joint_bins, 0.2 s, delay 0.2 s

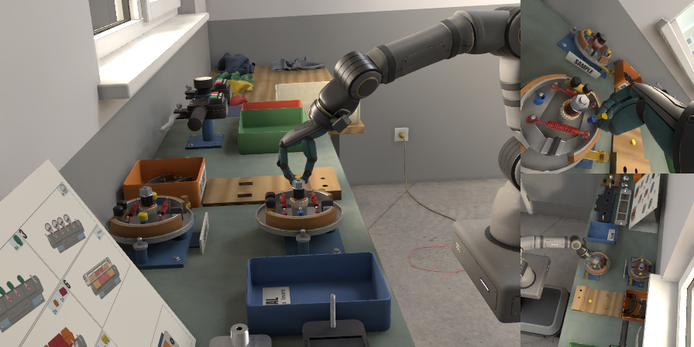R joints 4 6 21 99 -32 48 52, 521 74 95, 0 -1 -100, 94 -34 1, 8, tips 11 28 104, 20 48 105, 5 50 105. Torso joints 411. Base. Camera 569 1071 463, 2 -94 -34, -100 0 -5

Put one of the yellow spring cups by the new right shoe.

129 127 127 133 127 121 131 0 128 128 128 128 128 128 128 128 128 128 128 128 128
